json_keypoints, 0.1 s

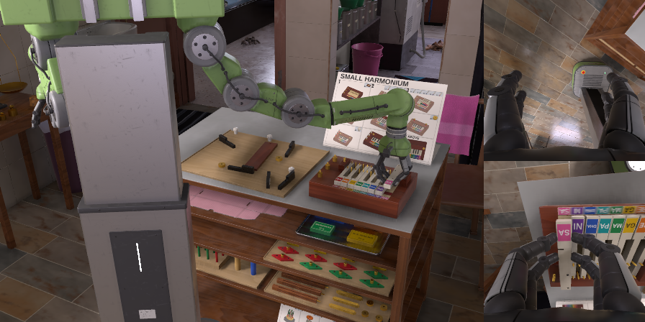R 124 -755 886, 0 0 -100, 53 85 0, 17, tips 19 -16 146, 18 17 146, -18 17 145, -18 -16 146. L 398 348 1011, 0 0 -100, 0 -100 0, 126, tips 18 74 147, 18 -74 147, -18 -74 147, -18 74 147. Base. Camera -1350 -281 1715, 89 0 -45, -2 -100 -4
{"right": {"points": [124.1, -754.3, 1006.0, 114.0, -770.1, 886.0, 133.5, -739.1, 885.9], "thumb": [18.7, -16.0, 145.8], "index": [18.4, 16.6, 145.7], "middle": [-18.4, 16.6, 145.4], "ring": [-18.4, -15.9, 145.7]}, "left": {"points": [398.3, 347.9, 1131.3, 398.1, 275.1, 1011.1, 398.2, 421.2, 1011.5], "thumb": [18.4, 74.0, 146.6], "index": [18.4, -74.1, 146.5], "middle": [-18.4, -74.1, 146.5], "ring": [-18.4, 74.1, 146.5]}, "base": [0.0, 0.0, 0.000]}

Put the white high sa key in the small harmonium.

{"right": {"points": [123.8, -755.1, 1002.9, 117.8, -764.3, 882.9, 129.7, -745.6, 882.9], "thumb": [18.7, -4.4, 141.2], "index": [18.4, -0.9, 139.0], "middle": [-18.4, 0.2, 138.7], "ring": [-18.4, 0.7, 138.9]}, "left": {"points": [398.0, 347.8, 1131.5, 397.9, 274.9, 1011.4, 398.0, 421.0, 1011.5]}, "base": [-0.1, -0.1, 0.000]}
